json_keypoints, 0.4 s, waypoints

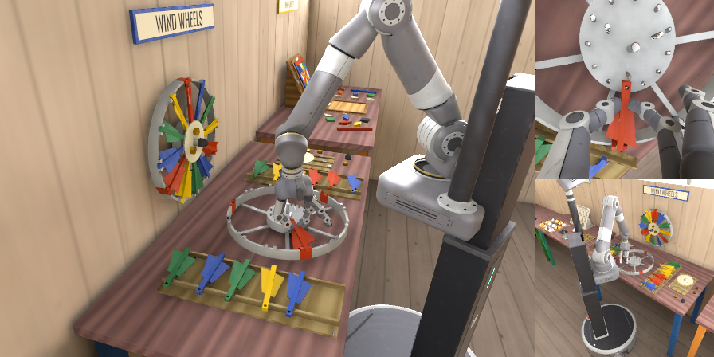R 333 300 863, -6 -8 -99, -48 -87 10, 8, tips 0 -17 175, 30 96 176, 0 14 178, -30 98 175. Base. Camera -291 1059 1520, 63 -63 -46, -70 -71 2
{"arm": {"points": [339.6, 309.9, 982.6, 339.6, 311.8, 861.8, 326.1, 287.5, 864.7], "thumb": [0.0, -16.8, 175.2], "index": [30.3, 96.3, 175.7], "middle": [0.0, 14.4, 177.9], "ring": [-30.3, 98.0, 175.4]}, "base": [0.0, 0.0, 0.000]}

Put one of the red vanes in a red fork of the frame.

{"arm": {"points": [340.4, 308.8, 983.5, 342.2, 314.2, 862.3, 325.0, 283.1, 865.9], "thumb": [0.0, -21.4, 174.6], "index": [30.3, 97.1, 175.7], "middle": [0.0, 18.5, 177.3], "ring": [-30.3, 97.6, 175.6]}, "base": [-0.1, 0.0, 0.000]}
